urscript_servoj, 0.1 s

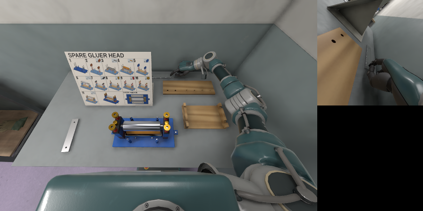R joints 59 31 -55 47 111 -64 -92, 689 -150 5, 24 24 -94, 13 95 27, 0, tips 32 78 95, 28 106 122, 5 40 64, -10 38 59, -22 37 55. Torso joints 648. Base. Head 0 60. Camera 122 -4 553, 50 0 -86, 0 -100 0
servoj([1.0373, 0.5424, -0.9514, 0.8116, 1.9403, -1.1203, -1.5992])
rq_move(255)
set_thumb([0.032, 0.078, 0.095])
set_index([0.028, 0.106, 0.122])
set_middle([0.005, 0.040, 0.064])
set_ring([-0.010, 0.038, 0.059])
set_little([-0.022, 0.037, 0.055])
set_torso([0.648])
set_base([0.000, 0.000, 0.0000])
set_head([-0.0013, 1.0403])

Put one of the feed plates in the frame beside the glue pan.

servoj([1.0715, 0.5998, -1.0223, 0.9524, 1.8994, -1.0630, -1.3835])
set_index([0.028, 0.108, 0.122])
set_little([-0.023, 0.037, 0.055])
set_base([0.000, 0.000, -0.0001])
